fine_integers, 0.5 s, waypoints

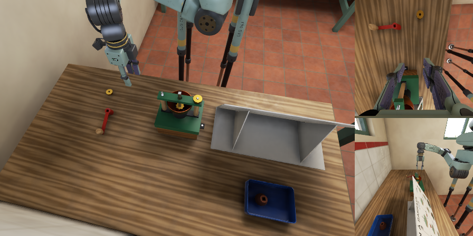R 526 -248 197, 0 1 -100, -100 6 0, 45. Base. Camera 932 11 725, -45 -11 -89, -19 98 -2
52562,-24752,19658,-21463,22847,109,4489,0,0,0

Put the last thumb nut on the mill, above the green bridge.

49382,-38848,9652,-27112,15789,-52,4489,-5,-4,0
